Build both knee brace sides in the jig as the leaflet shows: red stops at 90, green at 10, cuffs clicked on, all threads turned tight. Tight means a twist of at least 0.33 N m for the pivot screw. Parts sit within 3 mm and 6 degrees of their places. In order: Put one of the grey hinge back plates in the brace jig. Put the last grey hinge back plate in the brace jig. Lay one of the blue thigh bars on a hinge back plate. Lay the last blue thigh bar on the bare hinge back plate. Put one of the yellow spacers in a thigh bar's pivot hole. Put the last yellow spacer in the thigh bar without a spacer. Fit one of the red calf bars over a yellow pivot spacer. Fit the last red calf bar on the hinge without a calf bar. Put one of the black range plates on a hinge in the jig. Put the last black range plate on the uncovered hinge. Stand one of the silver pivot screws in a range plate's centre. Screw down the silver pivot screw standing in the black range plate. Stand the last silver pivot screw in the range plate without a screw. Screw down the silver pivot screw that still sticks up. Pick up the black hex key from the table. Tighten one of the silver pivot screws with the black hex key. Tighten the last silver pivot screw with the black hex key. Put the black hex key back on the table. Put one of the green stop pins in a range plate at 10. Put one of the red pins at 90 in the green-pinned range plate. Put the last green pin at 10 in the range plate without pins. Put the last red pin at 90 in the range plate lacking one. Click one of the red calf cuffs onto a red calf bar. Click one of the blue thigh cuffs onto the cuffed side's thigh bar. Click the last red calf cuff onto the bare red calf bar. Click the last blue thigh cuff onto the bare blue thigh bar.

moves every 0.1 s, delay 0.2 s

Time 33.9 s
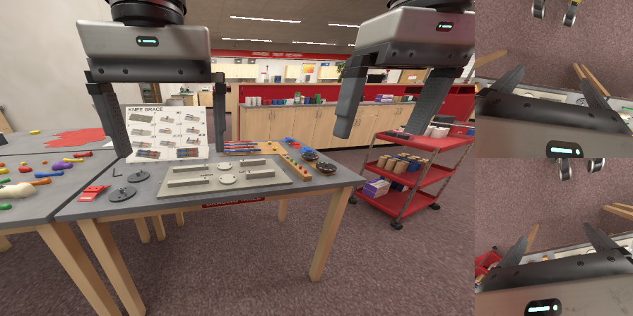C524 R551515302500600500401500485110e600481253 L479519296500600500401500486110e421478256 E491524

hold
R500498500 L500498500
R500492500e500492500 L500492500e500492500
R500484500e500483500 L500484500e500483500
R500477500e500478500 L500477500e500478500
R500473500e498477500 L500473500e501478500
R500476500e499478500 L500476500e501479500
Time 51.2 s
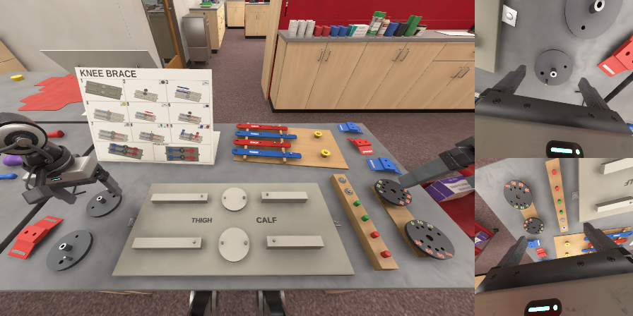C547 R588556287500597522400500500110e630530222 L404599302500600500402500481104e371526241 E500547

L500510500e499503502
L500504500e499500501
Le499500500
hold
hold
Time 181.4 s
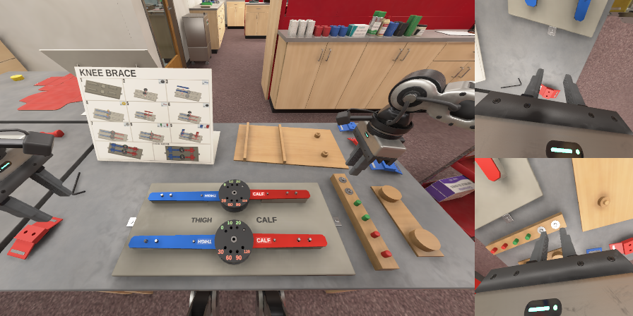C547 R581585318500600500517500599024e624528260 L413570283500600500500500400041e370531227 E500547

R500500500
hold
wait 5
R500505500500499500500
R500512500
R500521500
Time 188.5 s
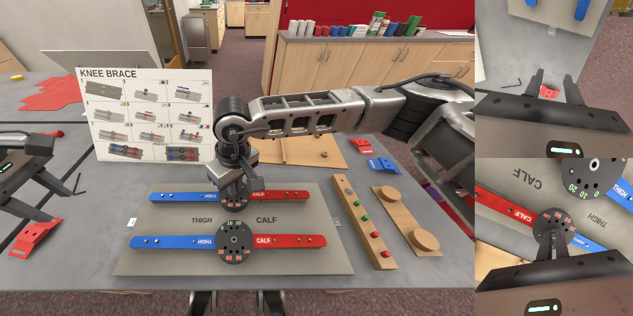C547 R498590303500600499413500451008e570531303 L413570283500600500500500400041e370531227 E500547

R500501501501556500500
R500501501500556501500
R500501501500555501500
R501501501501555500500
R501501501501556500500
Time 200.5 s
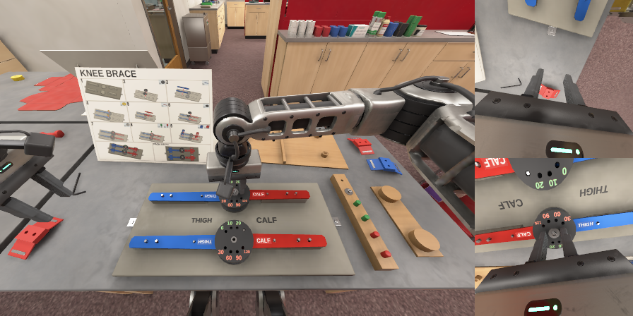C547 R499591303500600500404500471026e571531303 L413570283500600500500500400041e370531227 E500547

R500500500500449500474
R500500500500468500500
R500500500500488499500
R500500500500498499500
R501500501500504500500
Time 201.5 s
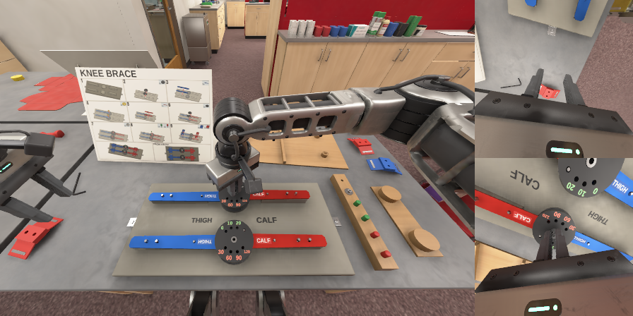C547 R498591303500600500410500456008e570532303 L413570283500600500500500400041e370531227 E500547

R500500501500555500500
R500500501501555500500
R500500500501555500500
R500500500501555500500
R500500501501555501500
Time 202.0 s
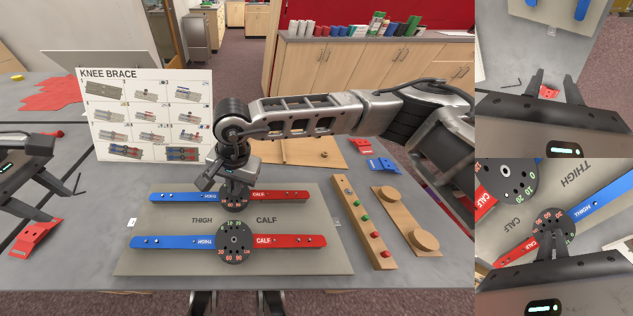C547 R498591303501600500417501555008e570532303 L413570283500600500500500400041e370531227 E500547

R500500501500555501500
R500500501500556500500
R500500501500556500500
R500500500501555500500
R500500500501555500500e501500500
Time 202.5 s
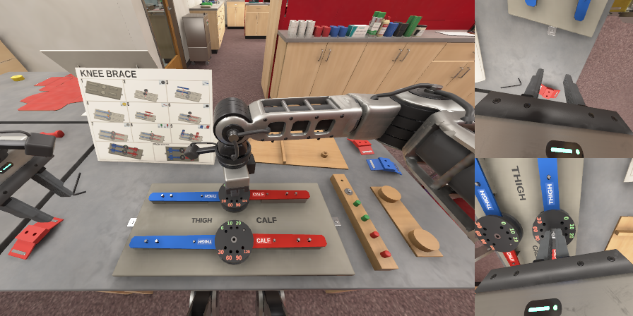C547 R498591303500600500506500600008e571535303 L413570283500600500500500400041e370531227 E500547

R500500501501555500500
R501500501500555500500
R501500501500556500500
R500500501500556500500
R500500501501555500500
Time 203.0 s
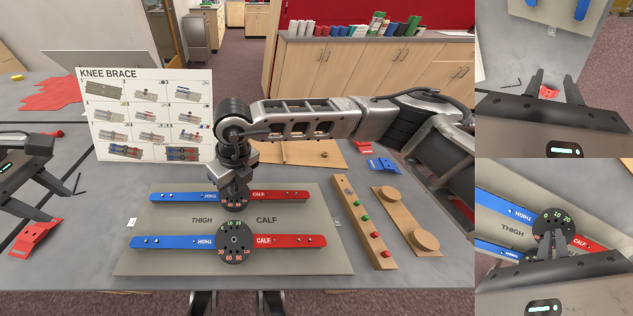C547 R499591303500600500589500546008e571536303 L413570283500600500500500400041e370531227 E500547

R500500501501555500500
R500500501500555500500
R500500501500555500500
R500500501500555500500
R501500501501556500500
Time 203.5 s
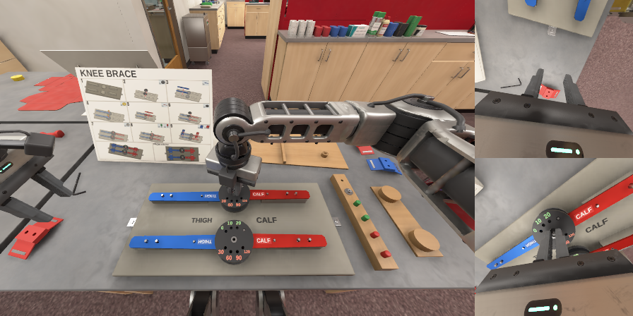C547 R498591303500600500585500447008e571539302 L413570283500600500500500400041e370531227 E500547

R501500500501552500500
R501500500500532500500
R500500501500511500500
hold
hold
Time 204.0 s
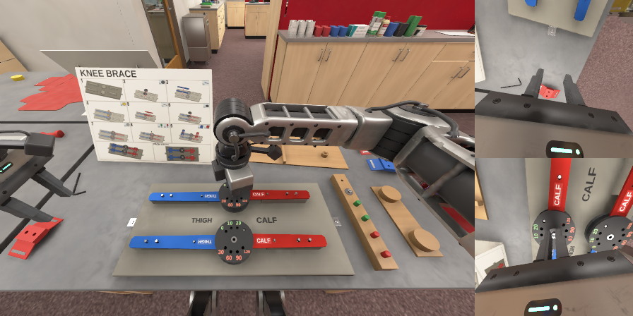C547 R498591303500600500530500405008e571541302 L413570283500600500500500400041e370531227 E500547

R501500500500500500518
hold
R500500500
hold
R500500500500487500500
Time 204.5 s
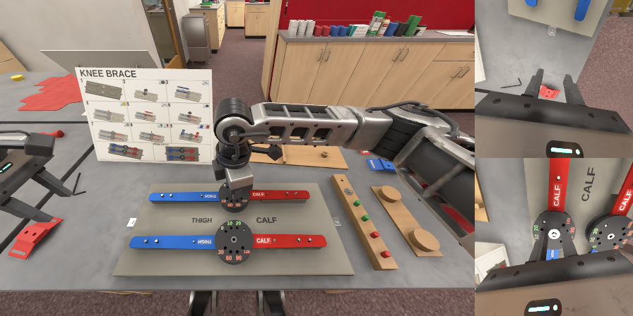C547 R499591303500600500529500404026e571541302 L413570283500600500500500400041e370531227 E500547

R500500500500465500500
R500500500500450500500
R500500500500446500500
R500500500500445500500
R500500500500445500500
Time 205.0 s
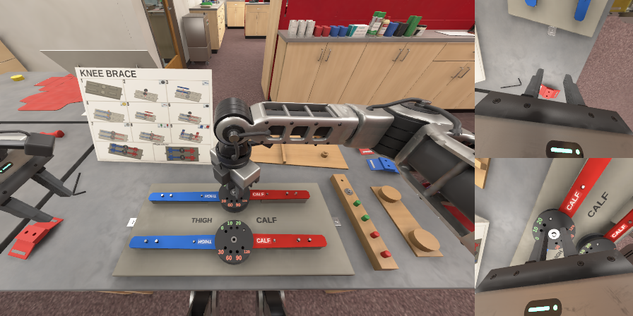C547 R499591303500600500581500442026e571539302 L413570283500600500500500400041e370531227 E500547

R500500500500445500500
R500500500500445500500
R500500500500445500500
R500500500500445500500e499492501
R500500500500445500500
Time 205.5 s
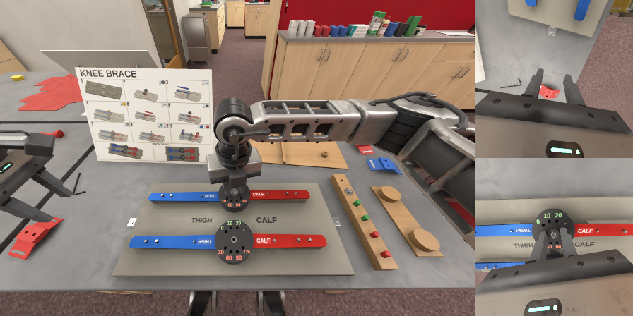C547 R499591303500600500591500540026e571537303 L413570283500600500500500400041e370531227 E500547

R500500500500445500500
R500500500500444500500
R500500500500444500500
R500500500500445500500
R500500500500445500500
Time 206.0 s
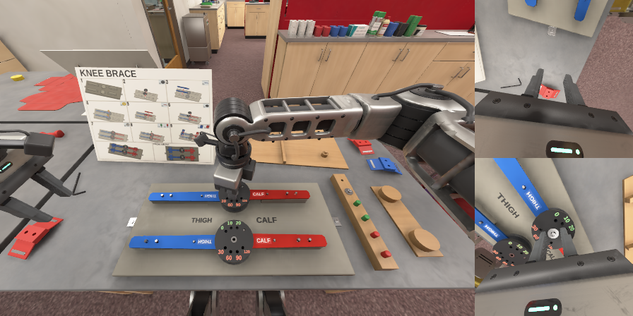C547 R499591303500600500511500599026e571534303 L413570283500600500500500400041e370531227 E500547

R500500500500445500500
R500500500500445500500
R500500500500445499500
R500500500500445499500
R500500500500445500500
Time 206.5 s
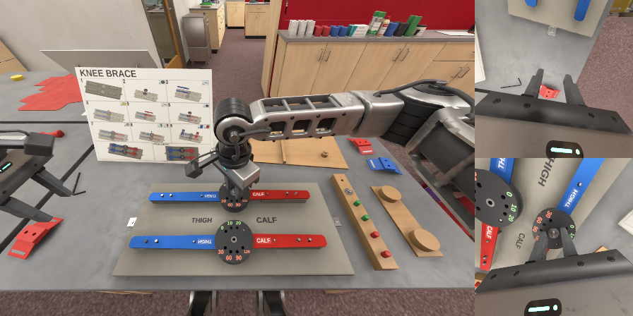C547 R499591303500600500420500560026e571532303 L413570283500600500500500400041e370531227 E500547

R500500500499445500500
R500500500500445500500
R500500500500445500500
R500500500500445500500
R500500500500445500500
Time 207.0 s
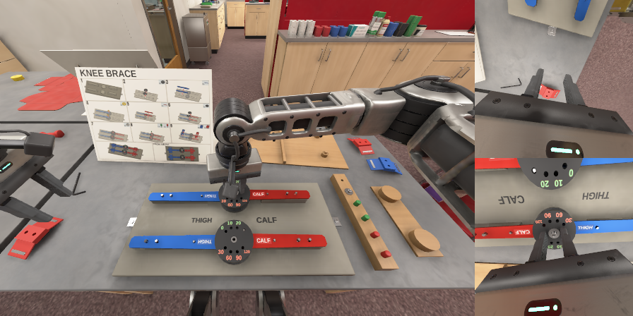C547 R499591303500600500408500462026e571531303 L413570283500600500500500400041e370531227 E500547

R500500500500457499474
R500500500500479499500
hold
hold
R500500501500513500500
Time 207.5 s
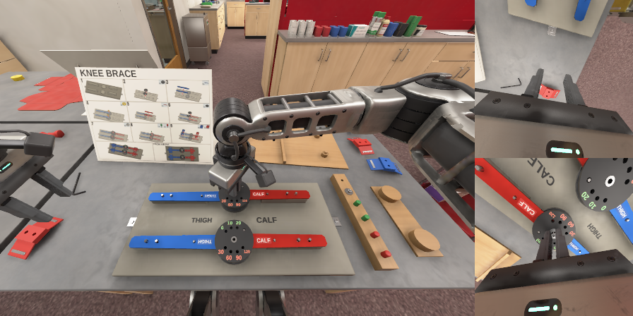C547 R499591303500600500446500416008e570530303 L413570283500600500500500400041e370531227 E500547

R500500501500535500500
R500500500500550500500
R500500500500555500500
R500500501501555501500
R500500501501555501500e500498500
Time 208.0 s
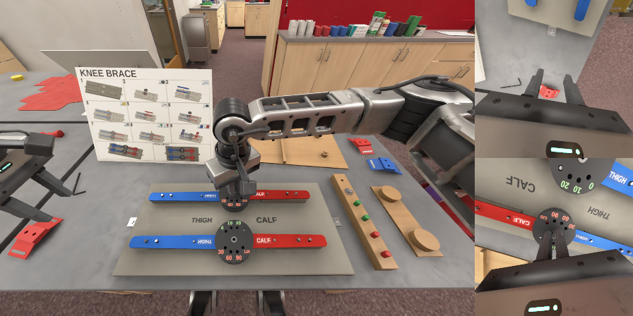C547 R498591303501600500406501466008e570531303 L413570283500600500500500400041e370531227 E500547

R500500501500555500500
R500500501500555500500
R501500501501556500500
R501500501501556500500
R501500501500555500500
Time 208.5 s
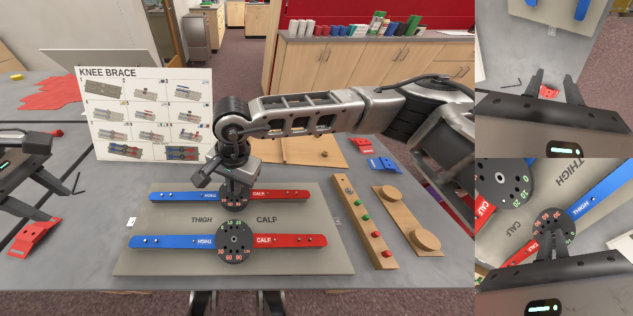C547 R498590303501600500423500564008e570531303 L413570283500600500500500400041e370531227 E500547

R500500501500555500500
R501500501501555500500
R501500501501555500500
R501500500501556500500
R501500500501556500500
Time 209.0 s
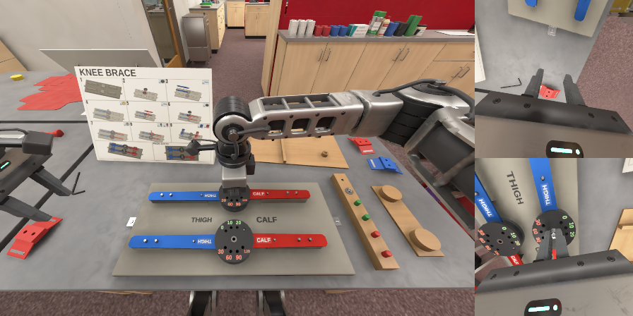C547 R498590303500600500516500599008e571533303 L413570283500600500500500400041e370531227 E500547

R500500501500555500500
R500500501500555500500
R501500500500555500500
R501500500501555500500
R500500500500556500500
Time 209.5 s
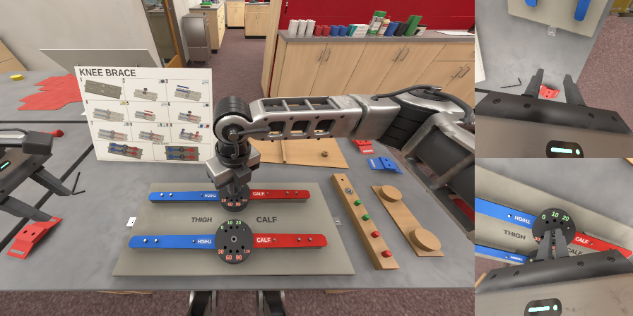C547 R498590303500600500593500536008e571535303 L413570283500600500500500400041e370531227 E500547

R500500501500556500500
R500500501500555500500
R500500500500555500500
R500500500500555500500
R500500500500555500500
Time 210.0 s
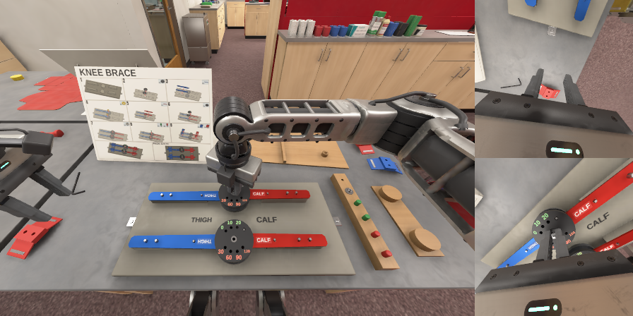C547 R498590303500600500578500438008e571538302 L413570283500600500500500400041e370531227 E500547

R500500500500543500500
R500500500500521500500
hold
hold
R500500501500500500518
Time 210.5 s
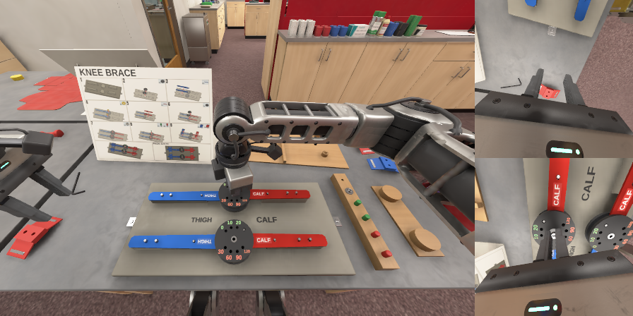C547 R498590303500600500529500404008e570540302 L413570283500600500500500400041e370531227 E500547

hold
R500500500
hold
R500500500500496500500
R500500500500477500500
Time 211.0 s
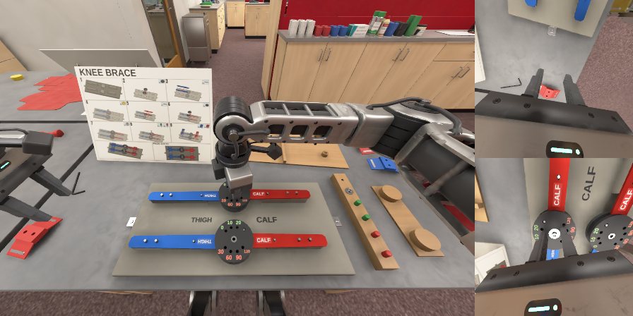C547 R498590303500600500529500404026e570540302 L413570283500600500500500400041e370531227 E500547

R500500500500456500500
R500500500500446500500
R501500500500445500500
R500500500500445500500
R500500499500445500500
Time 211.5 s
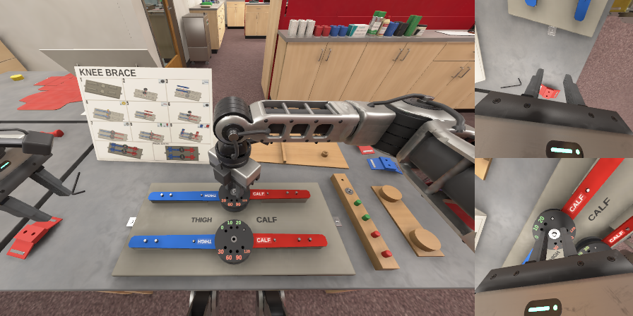C547 R499590303500600500587500450026e571538302 L413570283500600500500500400041e370531227 E500547

R500500500500445500500
R500500500500445500500
R500500500500445500500
R500500500500444500500
R500500500500444500500
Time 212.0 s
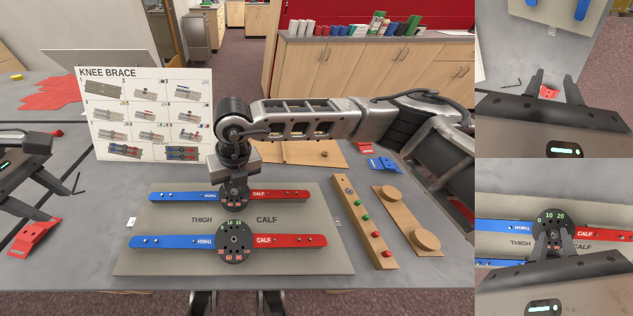C547 R499590303500600500587500549026e571536303 L413570283500600500500500400041e370531227 E500547

R500500500500445500500
R500500500500445500500
R500500500500445500500e501494500
R500500500500445500500
R500500500500445500500
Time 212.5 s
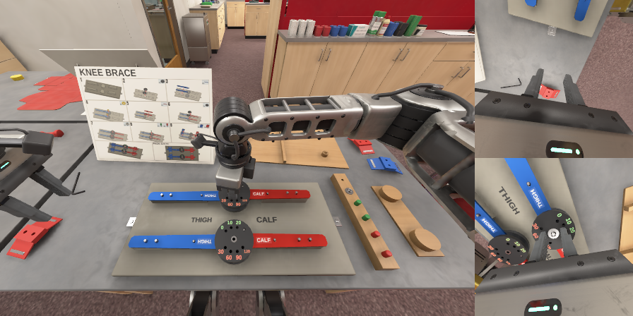C547 R499591303500600500501500600026e571534303 L413570283500600500500500400041e370531227 E500547

R500500500500445499500
R500499500500445499500
R500500500500445500500
R500500500499444500500
R500500500499444500500
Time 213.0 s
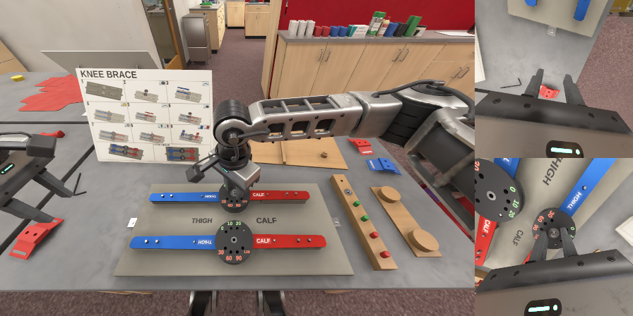C547 R499591303500600501414500552026e570533303 L413571283500600500500500400041e370531227 E500547

R500500500500445500500
R500500500500445500500
R500500500500445500500
R500500500500445500500
R500500500500449500474
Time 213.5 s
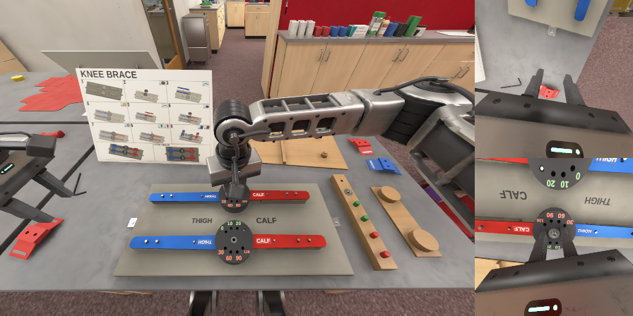C547 R498591303500600500412500452026e571531303 L413571283500600500500500400041e370531227 E500547

R500500500500468499500
R500500500500488499500
R500500501500498500500
R500500501500504500500
R500500501500524500500
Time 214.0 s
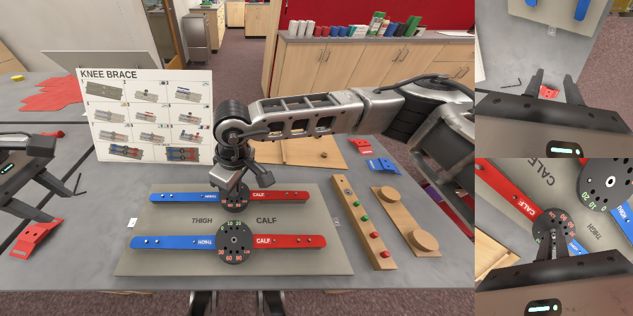C547 R498591303500600500446500416008e570531303 L413571283500600500500500400041e370531227 E500547

R500500501500544500500
R500500501501553500500
R500500501501555500500
R500500501501556500500
R501500501501556501500
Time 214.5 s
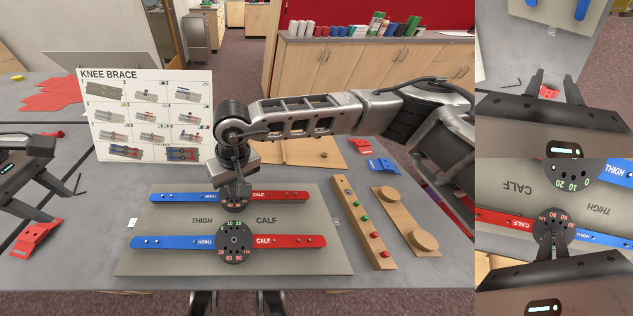C547 R498591303501600500403501475008e570532303 L413571283500600500500500400041e370531227 E500547

R501500501501555501500e501499500
R500500501500555500500 Le500501501
R500500501500556500500
R501500500501556500500
R501501500501555500500
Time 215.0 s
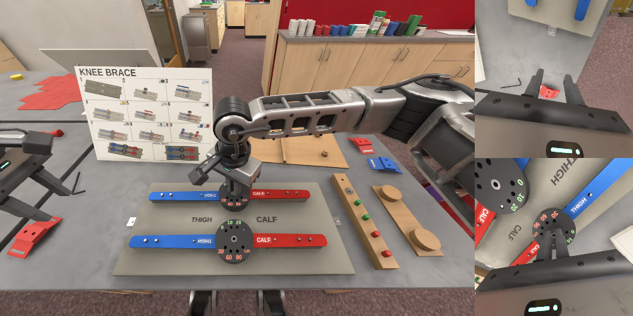C547 R498591303500600500430500571008e570532303 L413570283500600500500500400041e370531227 E500547

R500500500500555500500
R500500501500555500500
R500500501500555500500
R500500501501555500500
R501500500501555500500
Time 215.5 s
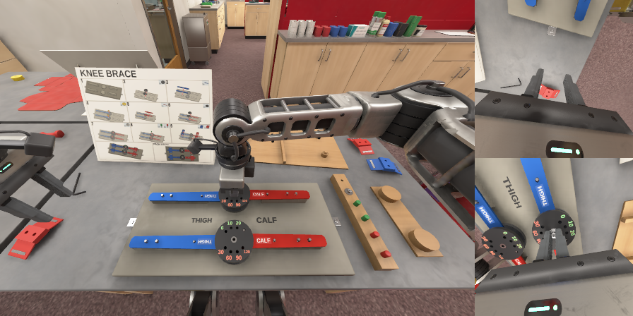C547 R498591303501600500526500597008e570533303 L413570283500600500500500400041e370531227 E500547

R501500500501555500500
R500500501500556500500
R500500501500556500500
R500500501501555500500
R500500500501555500500
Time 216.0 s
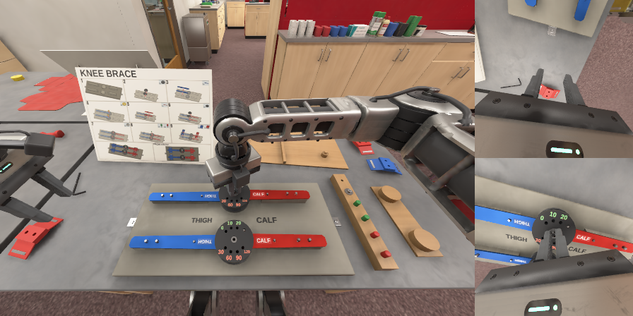C547 R498591303500600500597500526008e570536303 L413570283500600500500500400041e370531227 E500547

R501500500501555500500
R501500501500555500500
R500500501500555500500
R500500501500556500500
R500500500501552500500
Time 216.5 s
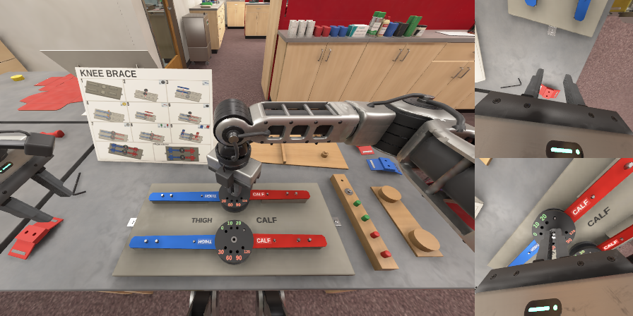C547 R499591303500600500572500430008e570539302 L413570283500600500500500400041e370531227 E500547

R500500500501532500500
R501500501500511500500
hold
hold
R500500500500500500518
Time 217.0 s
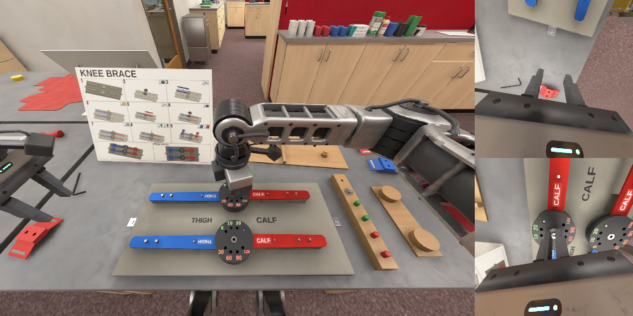C547 R499591303500600500530500405008e570540302 L413570283500600500500500400041e370531227 E500547

hold
hold
R500500500
R500500500500496500500
R500500500500477500500
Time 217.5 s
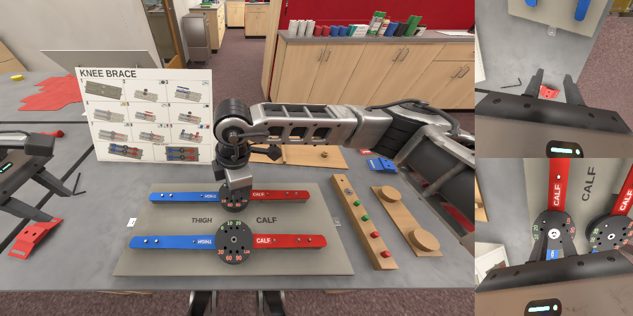C547 R499591303500600500530500404026e570540302 L413570283500600500500500400041e370531227 E500547

R500500500500456500500
R500500500500446500500
R500500500500445500500
R500500500500445500500
R500500500500445500500
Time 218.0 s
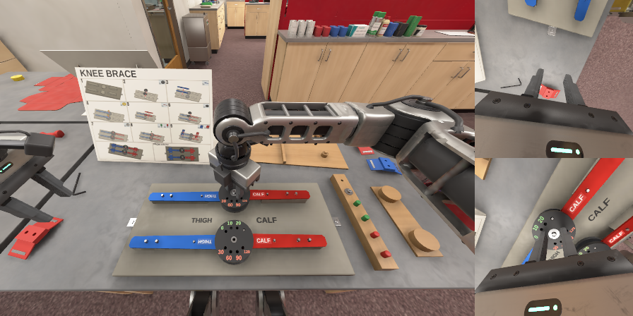C547 R498591303500600500587500451026e570538302 L413570283500600500500500400041e370531227 E500547

R500500500500445500500
R500500500500445500500
R500500500500445500500
R500500500500445500500
R500500500500445500500
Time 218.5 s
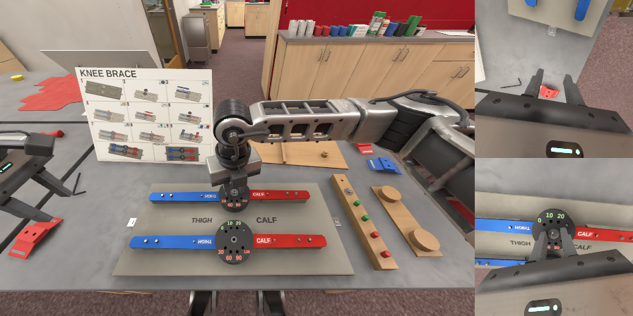C547 R498591303500600500587500550026e571536303 L413570283500600500500500400041e370531227 E500547

R500500500500445500500
R500500500500445500500
R500500500500445500500
R500500500500445500500
R500500500500445500500
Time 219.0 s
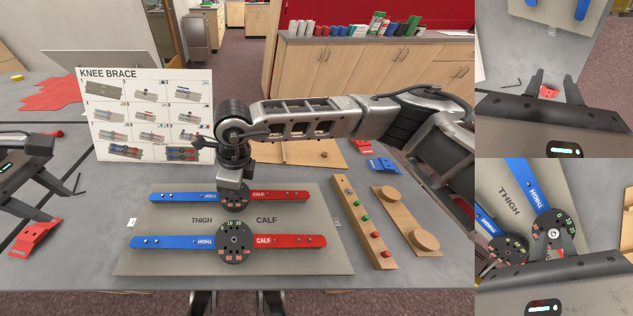C547 R498591303500600500501500600026e571534303 L413570283500600500500500400041e370531227 E500547

R500500500500445499500
R501500500500444499500
R500500500500444500500
R500500500499445500500
R500500500499445500500
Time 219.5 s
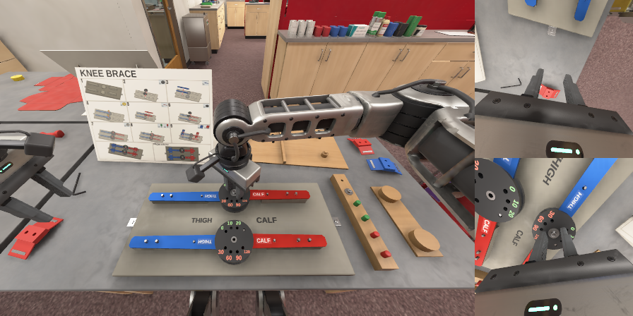C547 R499591303500600501414500551026e571532303 L413570283500600500500500400041e370531227 E500547

R500500500500445500500
R500500500500445500500
R500500500500445500500
R500500500500445500500
R500500500500449499474
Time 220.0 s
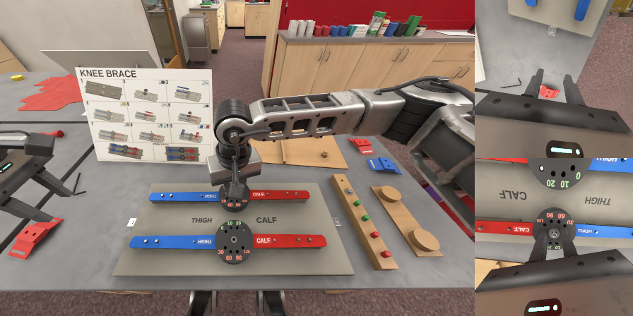C547 R499591303500600500412500452026e571531303 L413570283500600500500500400041e370531227 E500547

R500500500500468499500
R500500500500488500500
hold
R500500501500504500500
R500500501500524500500
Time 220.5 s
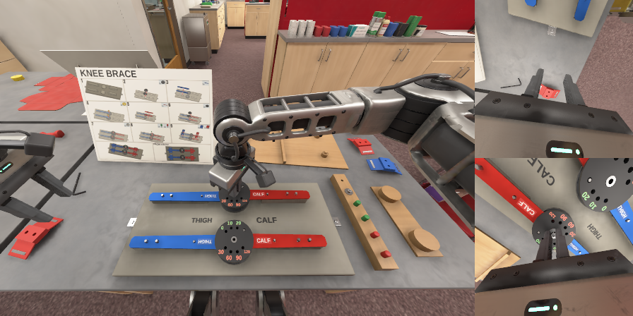C547 R498591303500600500446500416009e570531303 L413570283500600500500500400041e370531227 E500547

R500500500500544500500e501499500
R501500500501553500500
R501500500501555500500
R500500501500556500500
R500500501500556500500
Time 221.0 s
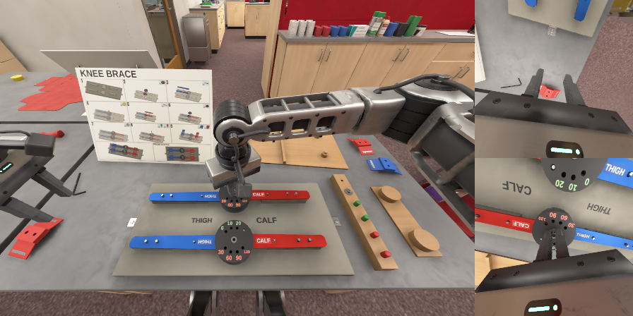C547 R499591303500600501403500476008e570531303 L413570283500600500500500400041e370531227 E500547

R500500501500555500500
R501500501501555500500
R501500500501555500500
R500500500501555500500
R500500501500555500500
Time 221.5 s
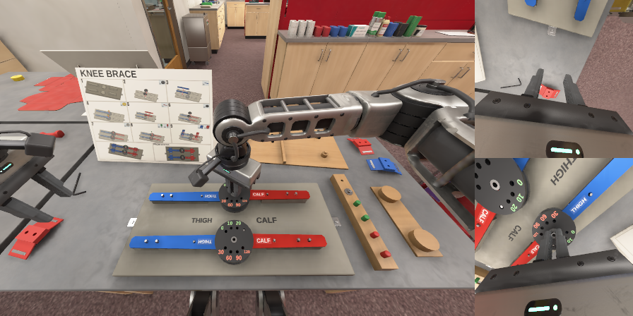C547 R499591303500600500430500571008e570533303 L413570283500600500500500400041e370531227 E500547

R500500501500556501500
R500500501501556501500e500499500
R500500501501555500500
R500500501500555500500
R500500501500555500500
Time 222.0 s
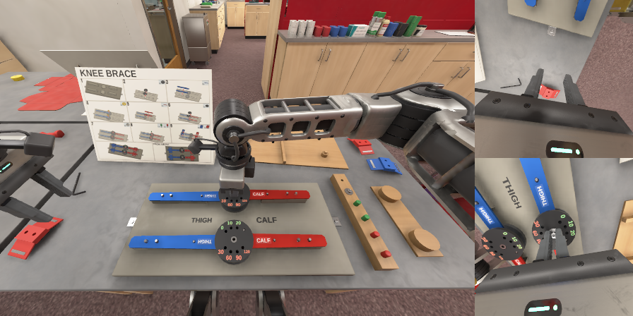C547 R498591303500600500526500596008e571533303 L413570283500600500500500400041e370531227 E500547

R500500501501555500500
R500500501501555500500
R500500501501556500500
R501500501500556500500
R501500500500555500500
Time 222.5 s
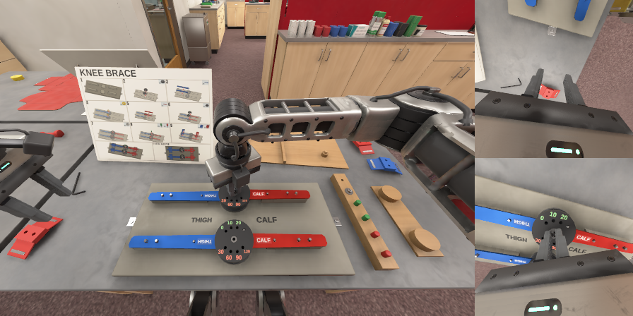C547 R498591303500600500597500526008e571536303 L413570283500600500500500400041e370531227 E500547

R501500500500555500500
R501500500500555500500
R500500500500556500500
R500501500500556499500
R500501500500552500500
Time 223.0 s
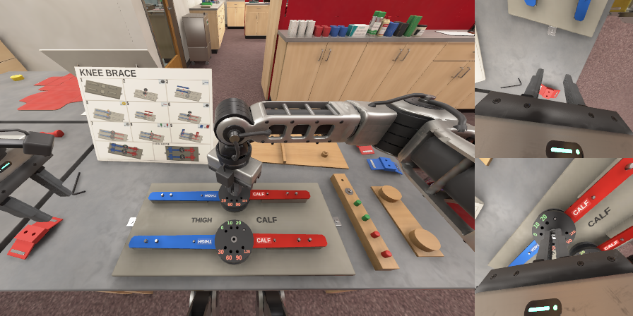C547 R499591303500600500572500430009e571538302 L413570283500600500500500400041e370531227 E500547

R500500500500532500500
R500500500500512500500
hold
hold
R499500500500499500516
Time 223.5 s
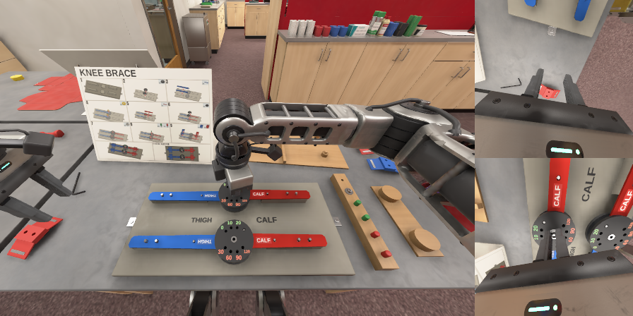C547 R499591303500600500529500404009e571540302 L413570283500600500500500400041e370531227 E500547

hold
R500500500500500500500
hold
hold
R500498500
R500495500
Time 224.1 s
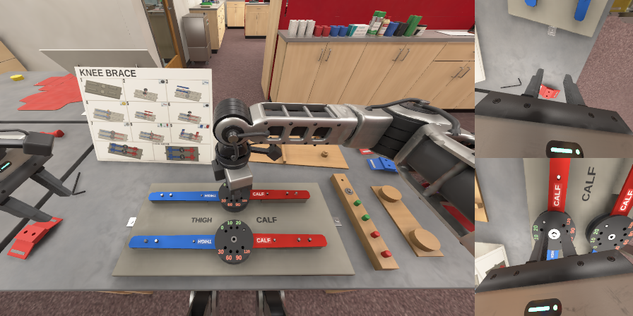C547 R499591303500600500529500404025e570540302 L413570283500600500500500400041e370531227 E500547

R500485500
R500476500
R500478500
R500486500
R500494500
